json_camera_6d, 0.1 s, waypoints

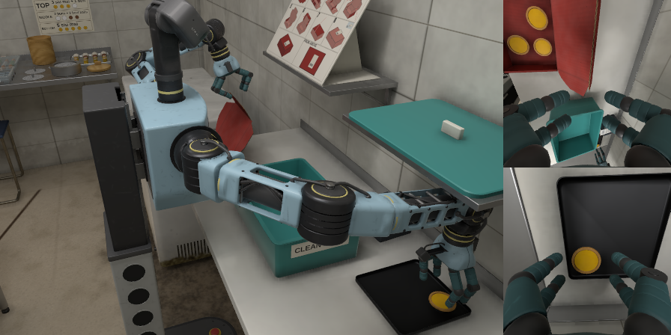R 422 262 926, 1 87 49, -31 -46 83, 67, tips 19 -41 131, 19 42 131, -19 42 131, -19 -42 131. L -48 -243 1413, 35 83 43, 88 -46 16, 41, tips 19 28 113, 19 -29 113, -19 -29 113, -19 28 113. Base. Camera 1602, -1 -87 -48
{"right": {"position": [0.422, 0.262, 0.926], "rotation": [-0.950, 0.160, -0.269, -0.313, -0.462, 0.830], "gripper": 0.067, "thumb": [0.019, -0.041, 0.131], "index": [0.019, 0.042, 0.131], "middle": [-0.019, 0.042, 0.131], "ring": [-0.019, -0.042, 0.131]}, "left": {"position": [-0.048, -0.243, 1.413], "rotation": [-0.332, -0.324, 0.886, 0.875, -0.456, 0.161], "gripper": 0.041, "thumb": [0.019, 0.028, 0.113], "index": [0.019, -0.029, 0.113], "middle": [-0.019, -0.029, 0.113], "ring": [-0.019, 0.028, 0.113]}, "base": [0.000, 0.000, 0.000]}

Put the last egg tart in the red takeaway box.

{"right": {"position": [0.427, 0.260, 0.927], "rotation": [-0.945, 0.171, -0.279, -0.327, -0.455, 0.828], "gripper": 0.067, "thumb": [0.019, -0.041, 0.131], "index": [0.019, 0.042, 0.131], "middle": [-0.019, 0.042, 0.131], "ring": [-0.019, -0.042, 0.131]}, "left": {"position": [-0.048, -0.243, 1.413], "rotation": [-0.332, -0.321, 0.887, 0.877, -0.452, 0.165], "gripper": 0.041, "thumb": [0.019, 0.028, 0.113], "index": [0.019, -0.028, 0.112], "middle": [-0.019, -0.029, 0.113], "ring": [-0.019, 0.029, 0.113]}, "base": [0.000, -0.001, 0.000]}
